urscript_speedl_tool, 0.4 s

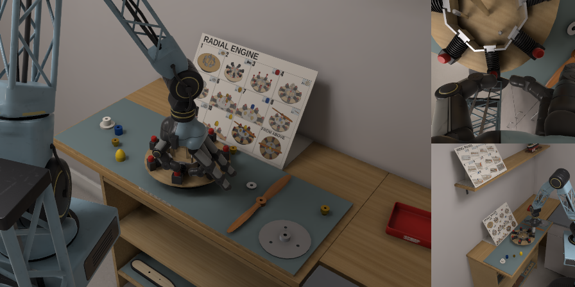R -73 850 1042, -1 100 0, 95 1 -32, 22, tips 0 -23 155, 30 120 161, 0 22 160, -30 125 157. Base. Camera 1844, 1 59 81, 100 -1 0

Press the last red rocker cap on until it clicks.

speedl(in_tool([0.002, -0.024, -0.057, 0.00, 0.00, 0.00]), a=5)
rq_move(215)
set_thumb([0.000, -0.002, 0.000])
set_index([0.000, -0.002, 0.002])
set_middle([0.000, 0.000, 0.000])
set_ring([0.000, 0.000, 0.000])
set_base([0.000, 0.000, 0.000])
